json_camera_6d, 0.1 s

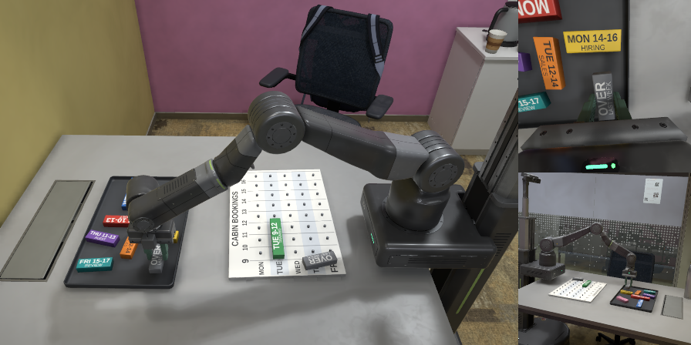R -276 225 1104, -1 77 64, 100 1 0, 31. Base. Camera 932, 1 -77 -64
{"arm": {"position": [-0.276, 0.225, 1.104], "rotation": [0.012, -0.642, 0.766, 1.000, 0.013, -0.004], "gripper": 0.031}, "base": [0.000, 0.000, 0.000]}

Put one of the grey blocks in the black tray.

{"arm": {"position": [-0.276, 0.234, 1.113], "rotation": [0.003, -0.643, 0.766, 1.000, 0.007, 0.002], "gripper": 0.021}, "base": [0.000, 0.000, 0.000]}
